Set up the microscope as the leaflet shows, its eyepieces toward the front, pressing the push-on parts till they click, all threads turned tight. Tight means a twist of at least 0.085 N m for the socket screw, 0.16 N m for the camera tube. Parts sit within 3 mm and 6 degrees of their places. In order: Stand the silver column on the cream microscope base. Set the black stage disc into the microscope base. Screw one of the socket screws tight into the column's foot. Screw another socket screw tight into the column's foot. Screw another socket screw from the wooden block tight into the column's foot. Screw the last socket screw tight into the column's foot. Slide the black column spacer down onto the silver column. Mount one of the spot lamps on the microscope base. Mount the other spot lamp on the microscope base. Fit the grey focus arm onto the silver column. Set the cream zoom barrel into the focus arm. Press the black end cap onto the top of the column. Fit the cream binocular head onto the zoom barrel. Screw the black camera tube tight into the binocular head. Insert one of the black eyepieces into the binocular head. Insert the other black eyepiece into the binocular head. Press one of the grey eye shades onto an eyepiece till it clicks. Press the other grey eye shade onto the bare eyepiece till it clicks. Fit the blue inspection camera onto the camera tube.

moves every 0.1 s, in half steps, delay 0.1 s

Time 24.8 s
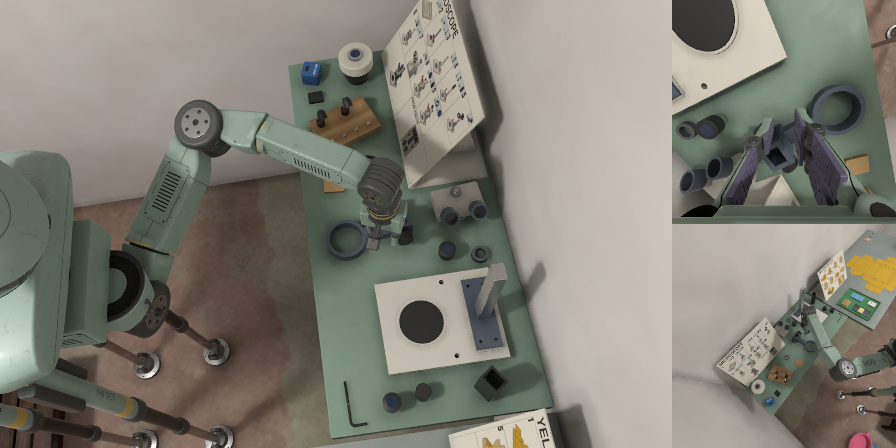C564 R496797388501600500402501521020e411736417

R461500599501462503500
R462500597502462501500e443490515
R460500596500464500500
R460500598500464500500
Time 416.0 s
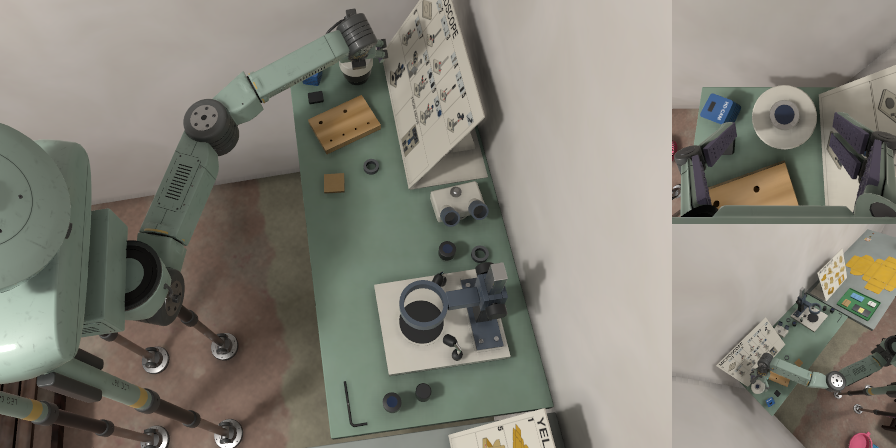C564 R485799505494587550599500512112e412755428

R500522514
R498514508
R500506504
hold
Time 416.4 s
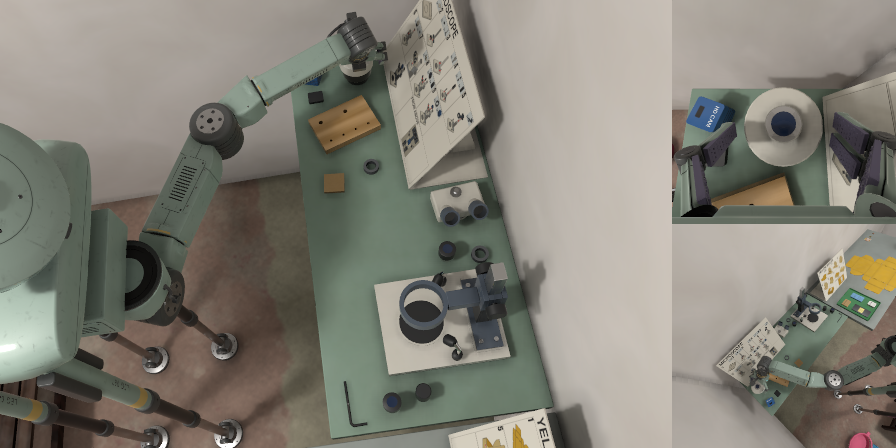C564 R485804508494587550599500512112e413757427

hold
R500500500500500500464
hold
hold
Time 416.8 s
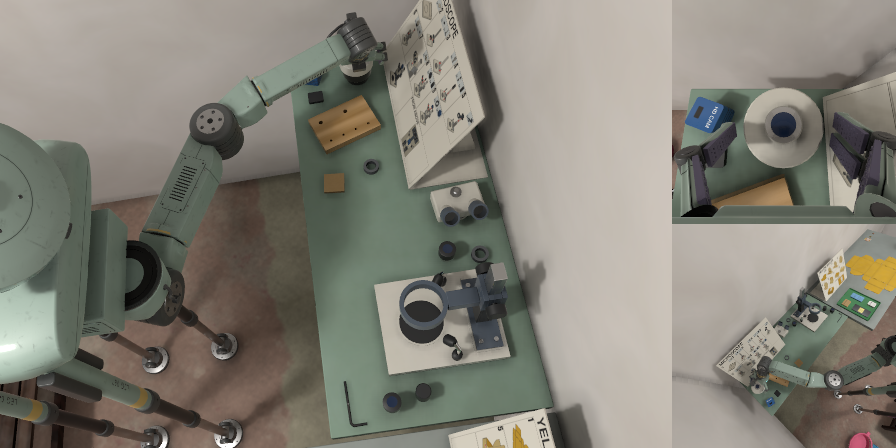C564 R485804508494586550599500512108e414757427

hold
hold
hold
hold
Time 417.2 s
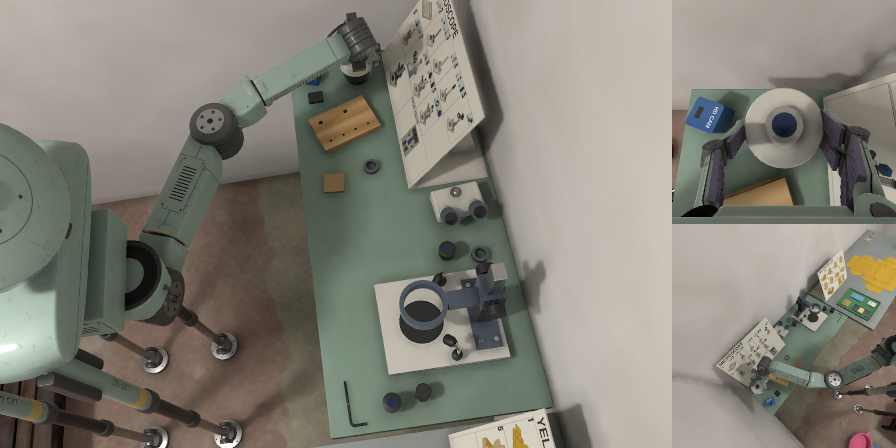C564 R485804508494586550599500512086e414757427

hold
hold
hold
hold
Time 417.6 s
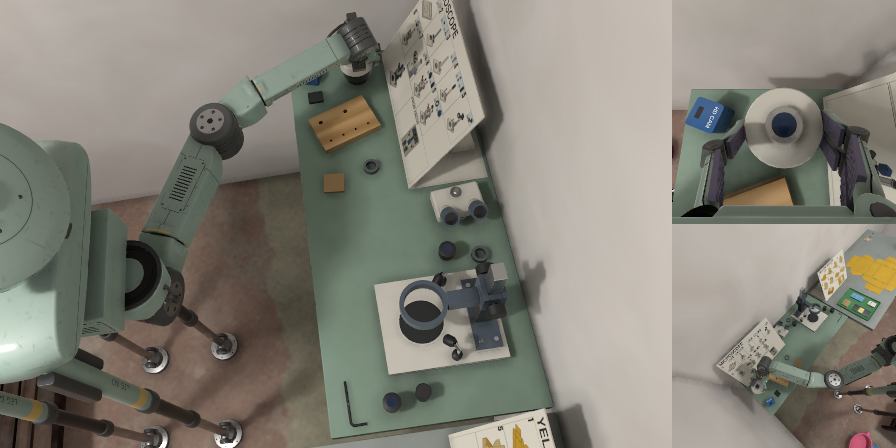C564 R485803508494586550599500512085e414757427

hold
R500488498
R502472492500504500500
R505442478500514500500
R509418458500526500500
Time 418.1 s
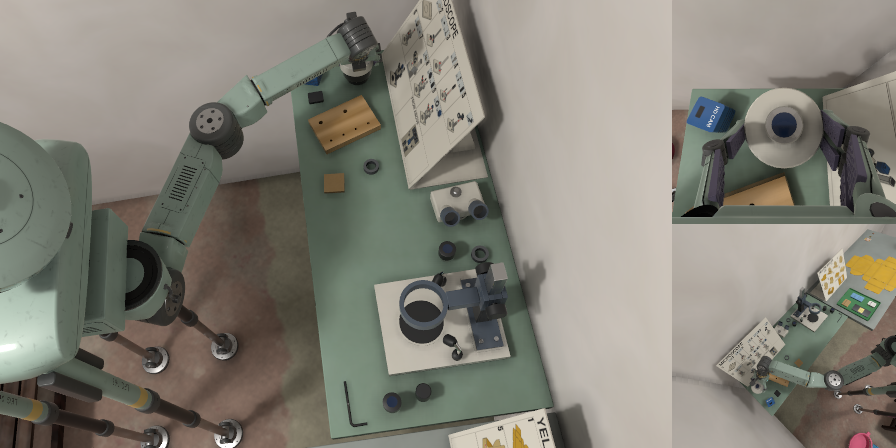C564 R485799506496587550600500507085e411754428

R512412434500532500500
R515422415500536500500e440474510
R519434401500538500500e444482508
R518446397500538500500e448480504
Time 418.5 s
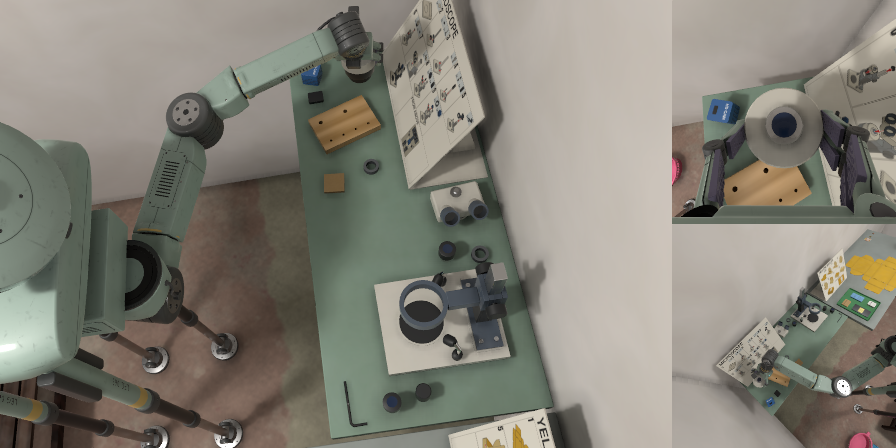C564 R488785493507587550599500486085e400749430

R518452395500538500500
R518454393500538500500
R518456393500536500500
R520458389500538500500
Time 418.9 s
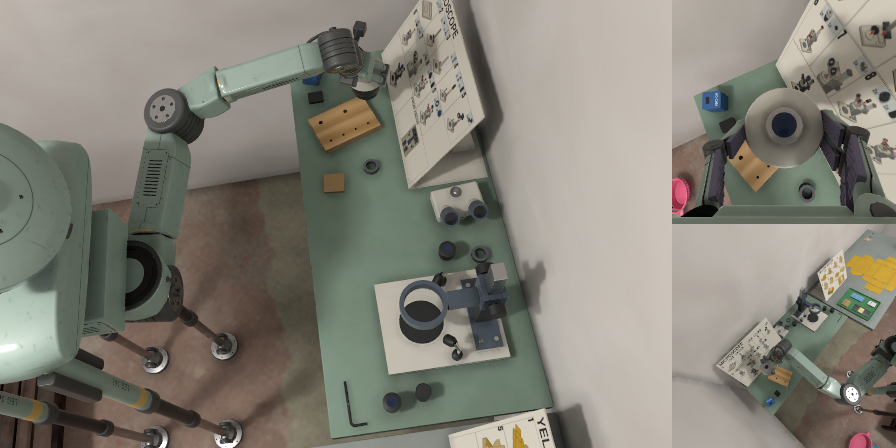C564 R492776471520586546592500460085e392744430

R520462391500538500500
R520466389500538500500
R520466389500538500500
R520466387500538500500
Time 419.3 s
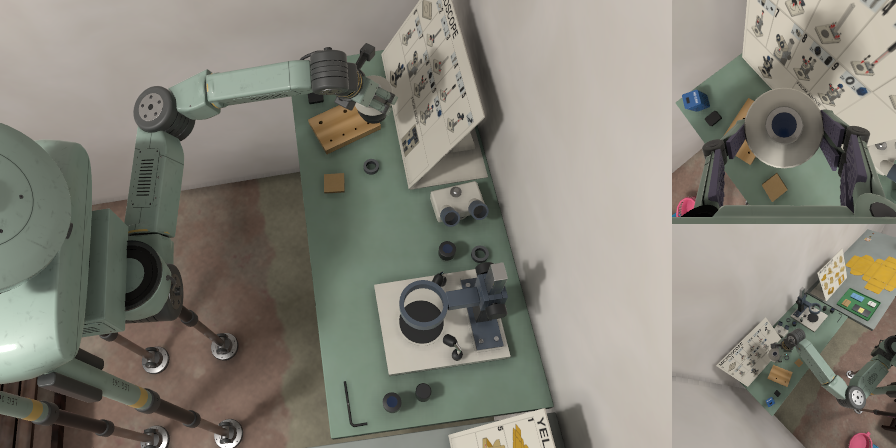C564 R496769449531586540578501437085e390742430

R520468385498538498500
R522470385498538498500
R520472387500538500500
R520472387500538500500
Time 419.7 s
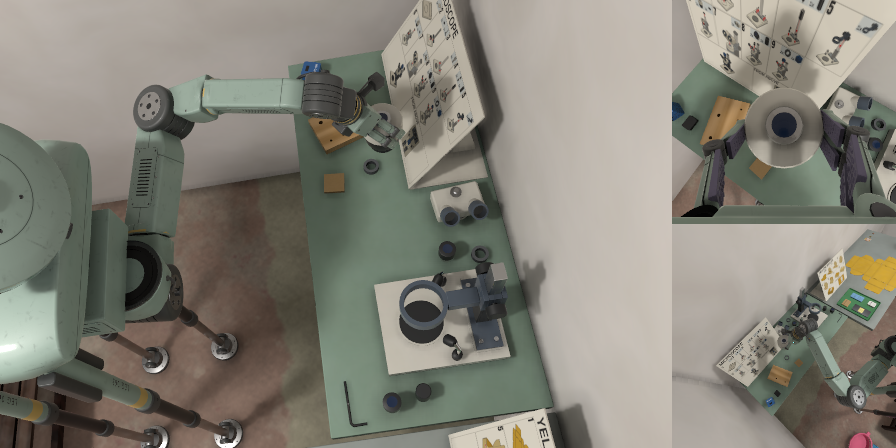C564 R500763426541586530558500419085e393740429

R520474387500538500500
R520474385500538498500e538500495
R520476385500538498500
R518478387500538500500
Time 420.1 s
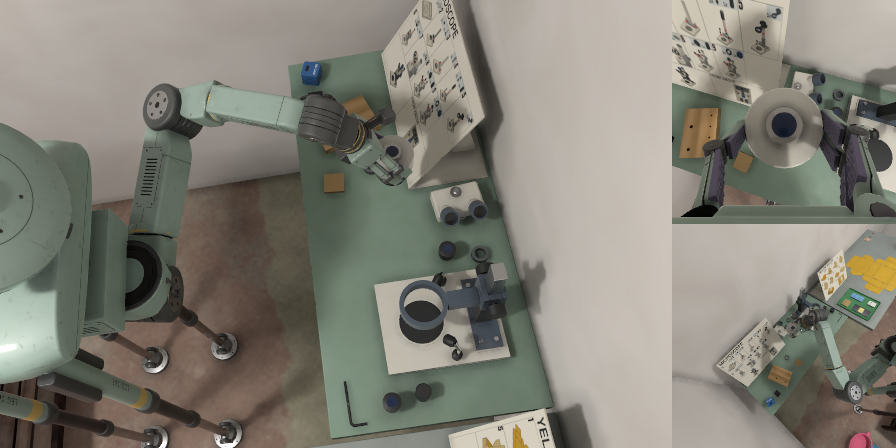C564 R504758400548586517531501405085e400739428

R518478385500538500500
R518480385500538498500
R518484385500538498500
R518486385498538498500
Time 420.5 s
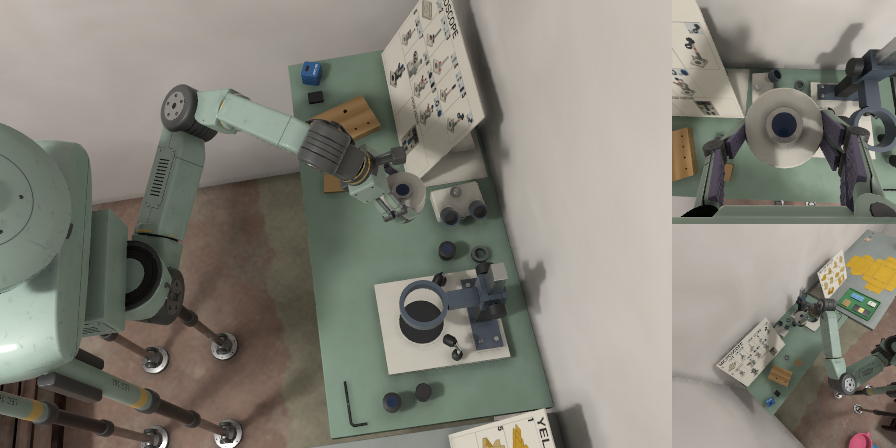C564 R508755379550586505508501400085e411737424

R518488385498538500500
R518490389500536500500
R518498387500538498500
R516508393500536498500
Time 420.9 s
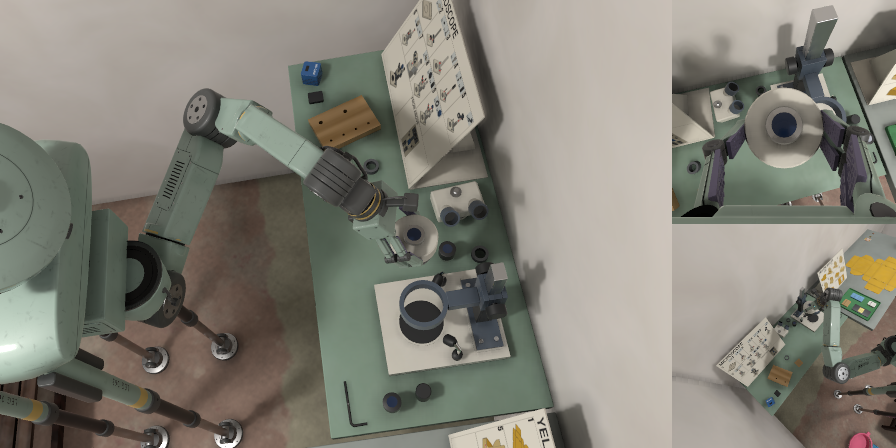C564 R512754355549586491481501402085e424736419

R513514415500530498500
R510516440500522500500e541520483
R503510470498512500500e522518493
hold
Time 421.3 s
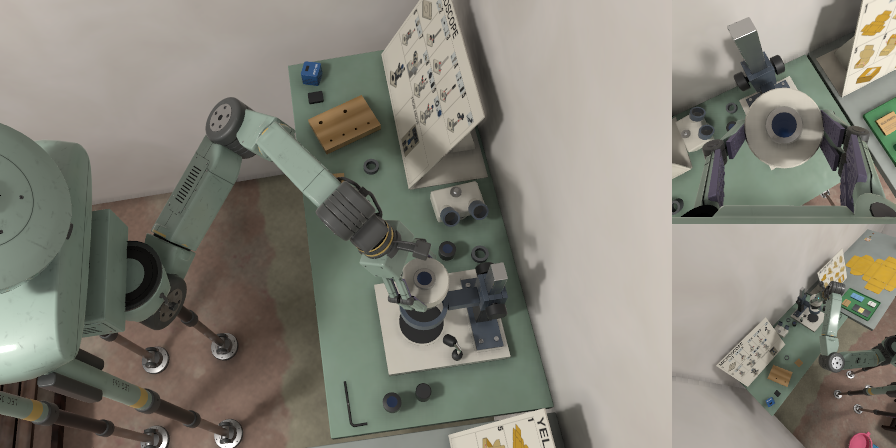C564 R514757339547586482462501407085e432739415

hold
hold
hold
hold
hold
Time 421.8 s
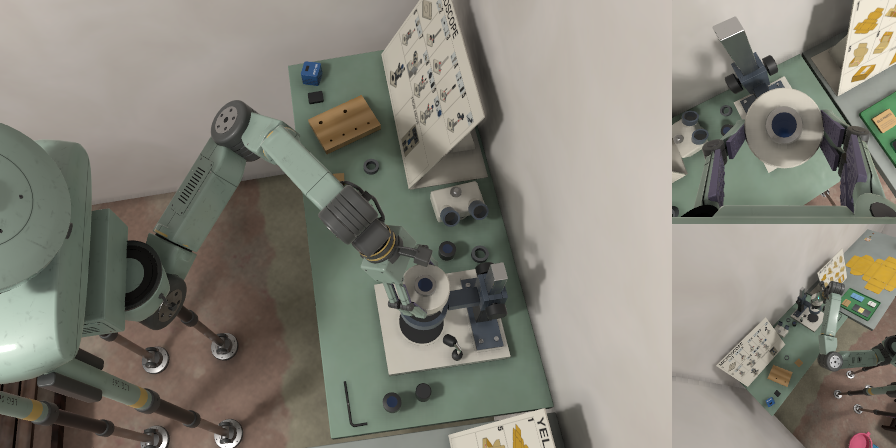C564 R514758339547586481462500408085e432739415

R498494502
hold
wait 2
R498506500
R498516500
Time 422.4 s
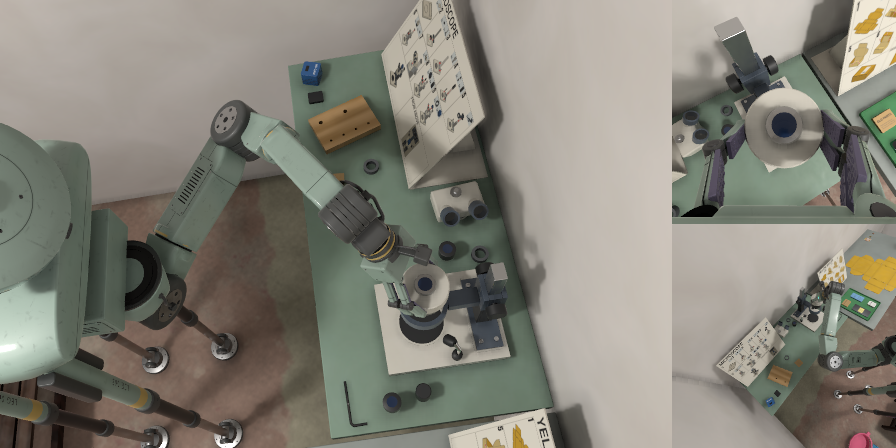C564 R514759339547586481462500408085e432739415

R498526500
R500532500
R500528500
R498522500
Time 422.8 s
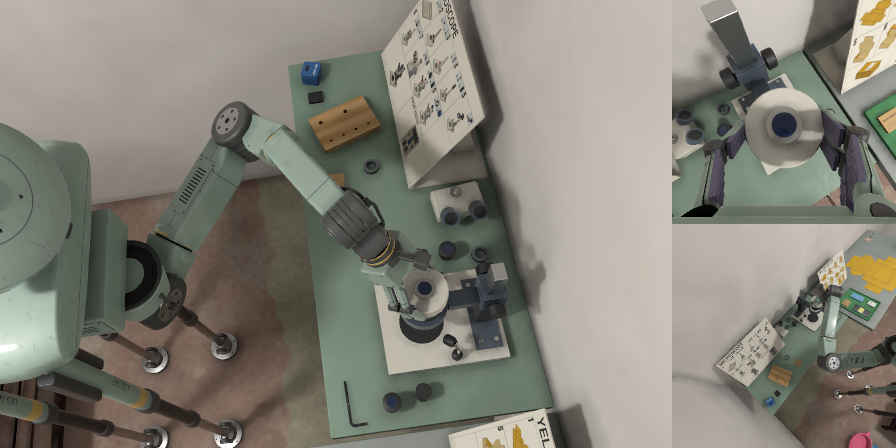C564 R515765339547586481462500408085e432743416

R498508500
R498500500
hold
hold
R498500500500500498500
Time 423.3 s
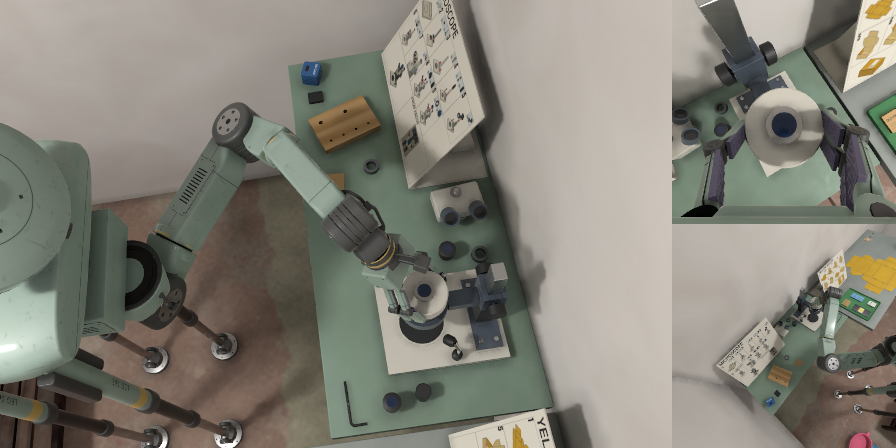C564 R514766339547586481462500408085e431743417

R500506500
R500510502
R500510502
R498506502
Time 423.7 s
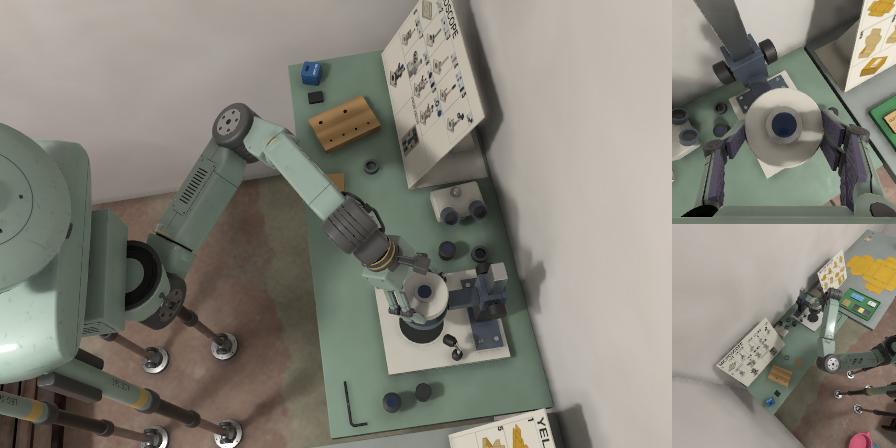C564 R515769339547586481462500408085e431745417

R498502500
hold
hold
hold
R498504500
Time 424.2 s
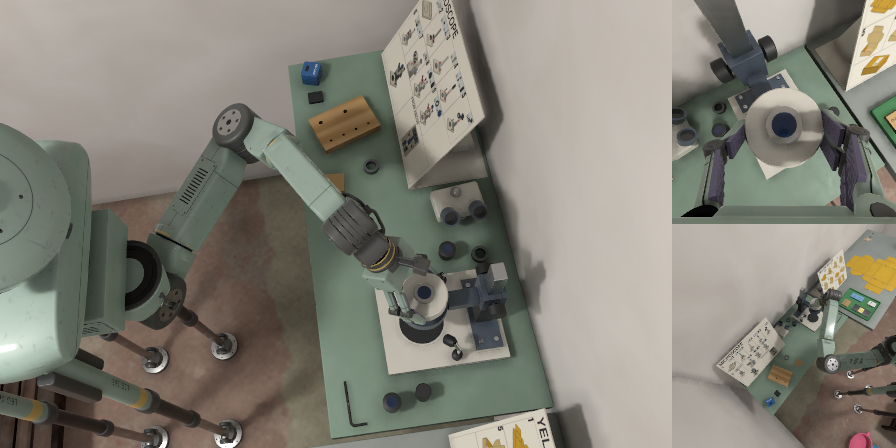C564 R515769339547586481462501408085e431745417

R498514500
R500524500
R500528500
R500522500
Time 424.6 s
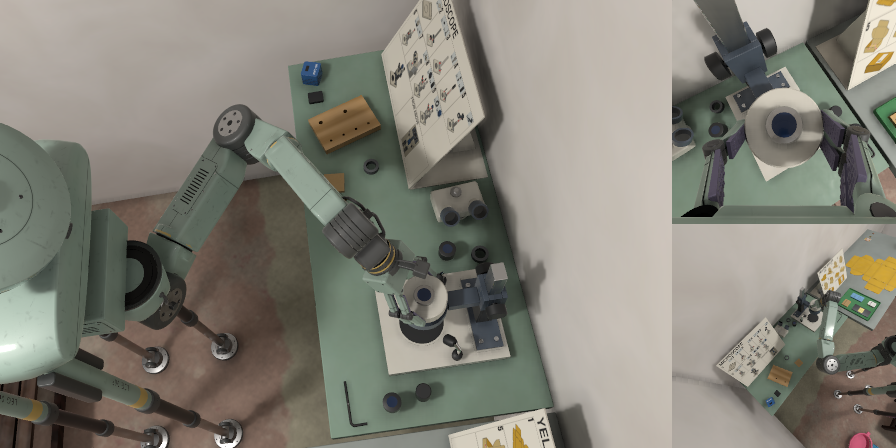C564 R515774339547586481462501408085e431748418

R498512502
hold
hold
R500500500500500500515
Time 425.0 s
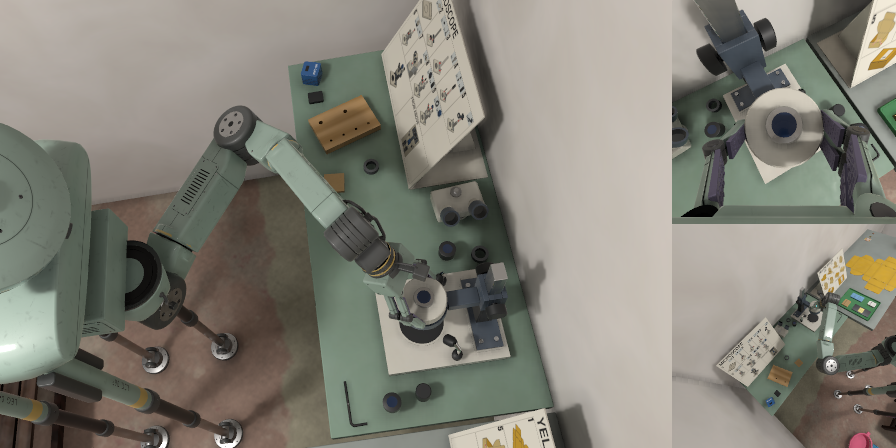C564 R515776339547586481462501408085e430748418

hold
hold
hold
hold
